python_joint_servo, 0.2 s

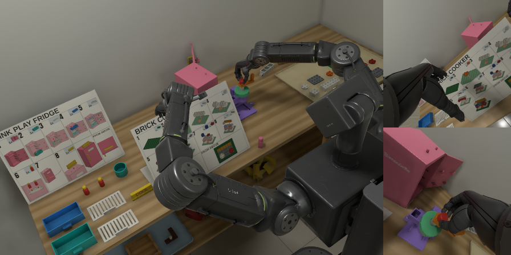R joints 111 27 -117 69 88 -51 47, 693 -159 182, 1 4 -100, 100 1 1, 14, tips 12 25 104, 20 52 105, 5 52 105, -8 36 47, -18 35 43. L joints -16 133 34 107 108 -59 42, 507 261 340, 0 0 -100, -100 0 0, 81, tips 13 10 103, 18 -89 104, 3 -90 105, -11 -90 102, -24 -88 86. Torso joints 604. Base. Camera -315 614 1178, 64 -32 -70, -54 -84 -10
right.servo_j([1.934, 0.474, -2.048, 1.211, 1.544, -0.887, 0.817])
right.gripper.move(0.014)
right.move_thumb(0.012, 0.025, 0.104)
right.move_index(0.020, 0.052, 0.105)
right.move_middle(0.005, 0.052, 0.105)
right.move_ring(-0.008, 0.036, 0.047)
right.move_little(-0.018, 0.035, 0.043)
left.servo_j([-0.288, 2.321, 0.594, 1.862, 1.887, -1.022, 0.742])
left.gripper.move(0.081)
left.move_thumb(0.013, 0.010, 0.103)
left.move_index(0.018, -0.089, 0.104)
left.move_middle(0.003, -0.090, 0.105)
left.move_ring(-0.011, -0.090, 0.102)
left.move_little(-0.024, -0.088, 0.086)
torso.move(0.604)
base.move(0.000, 0.000, 0.000)

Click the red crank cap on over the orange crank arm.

right.servo_j([1.922, 0.475, -2.052, 1.215, 1.532, -0.875, 0.827])
right.gripper.move(0.000)
right.move_thumb(0.014, 0.042, 0.099)
right.move_index(0.018, 0.042, 0.102)
right.move_middle(0.005, 0.044, 0.102)
right.move_ring(-0.009, 0.036, 0.046)
